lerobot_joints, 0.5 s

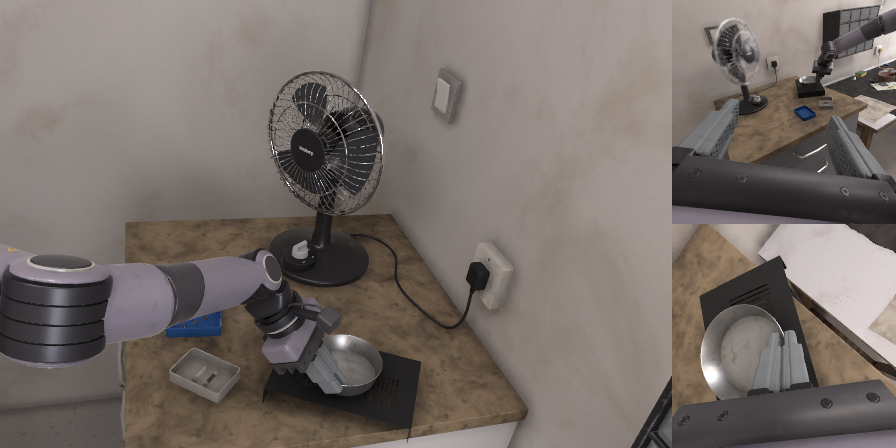R joints 28 104 -49 100 -121 56 104, 357 -682 64, 27 -55 -79, -96 -15 -22, 5. L joints 30 28 -20 143 -107 58 -19, 332 25 269, 28 -96 -7, -92 -25 -31, 94. Torso joints 391. Camera -234 -912 692, 79 35 -50, 47 -87 13
{"right_j1.pos": 28.2, "right_j2.pos": 104.5, "right_j3.pos": -49.4, "right_j4.pos": 100.0, "right_j5.pos": -120.7, "right_j6.pos": 56.3, "right_j7.pos": 103.6, "right_grip.pos": 5, "left_j1.pos": 30.4, "left_j2.pos": 27.7, "left_j3.pos": -20.3, "left_j4.pos": 142.7, "left_j5.pos": -107.4, "left_j6.pos": 58.2, "left_j7.pos": -19.2, "left_grip.pos": 100, "t1.pos": 390.6}

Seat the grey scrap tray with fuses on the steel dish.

{"right_j1.pos": 28.3, "right_j2.pos": 104.8, "right_j3.pos": -49.3, "right_j4.pos": 100.4, "right_j5.pos": -120.5, "right_j6.pos": 56.5, "right_j7.pos": 103.7, "right_grip.pos": 25, "left_j1.pos": 30.4, "left_j2.pos": 27.7, "left_j3.pos": -20.3, "left_j4.pos": 142.7, "left_j5.pos": -107.4, "left_j6.pos": 58.2, "left_j7.pos": -19.2, "left_grip.pos": 100, "t1.pos": 390.6}
